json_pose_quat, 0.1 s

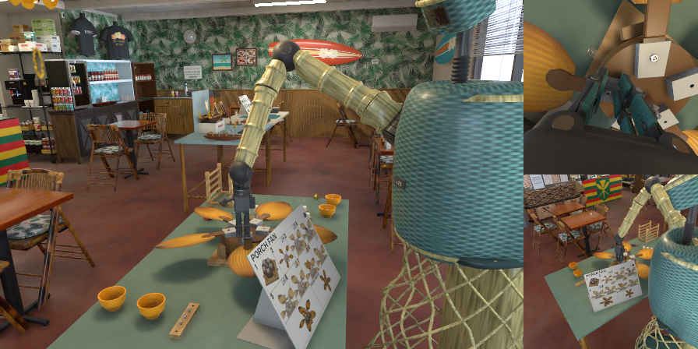R 636 -330 894, 0 1 -100, -12 -99 -1, 22. Base. Camera 752 984 1491, -14 -95 -27, -99 15 -2
{"arm": {"position": [0.636, -0.330, 0.894], "rotation": [0.003, -0.998, 0.062, 0.001], "gripper": 0.022}, "base": [0.000, 0.000, 0.000]}

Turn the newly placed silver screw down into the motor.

{"arm": {"position": [0.635, -0.322, 0.894], "rotation": [0.003, -0.984, -0.179, 0.002]}}
